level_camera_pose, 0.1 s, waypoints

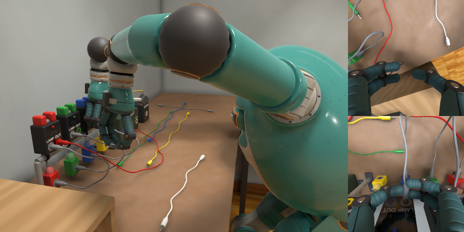R -231 276 805, -9 100 1, -22 -1 -98, 3, tips 0 -12 129, 12 7 130, -12 9 131. L -143 263 617, -13 99 -9, 67 2 -74, 20, tips 0 19 130, 12 -18 131, -12 -18 130. Base. Camera 414, 0 29 96, 100 0 0
R442569451491600501478499402003t500500500i500500500m500500500 L464566404487599491567502426020t500500500i500500500m500500500 B500500500

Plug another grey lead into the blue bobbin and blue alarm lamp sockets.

R441569452489599502478499402000t500515490i500488493m500485491 L464566404488599491566501425020i500499500
